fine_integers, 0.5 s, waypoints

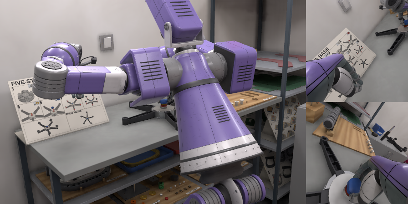R 544 -133 80, 0 1 -100, -22 -98 -1, 34, tips 15 22 124, 24 71 125, 6 71 124, -10 43 56. L 379 339 222, 0 0 -100, -97 24 0, 0, tips 14 -41 123, 22 -50 125, 4 -50 125, -13 -51 122. Base. Camera -950 630 582, 87 -41 -29, -44 -90 -4
54366,-13349,8020,-31143,3487,-57,3397,1502,2230,12401,2425,7115,12505,601,7138,12434,-991,4287,5600,37916,33860,22185,-19384,24714,28,0,1396,-4118,12317,2170,-5021,12541,417,-4968,12502,-1299,-5107,12168,0,0,0

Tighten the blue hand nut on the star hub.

54399,-13460,7488,-25155,18725,12,1886,2120,6205,10794,2120,4998,11904,579,5449,11817,-989,4303,5576,38001,33795,22219,-19284,24858,31,7,1489,-4355,12254,2130,-4760,12470,428,-4856,12443,-1300,-5102,12170,18,28,-7
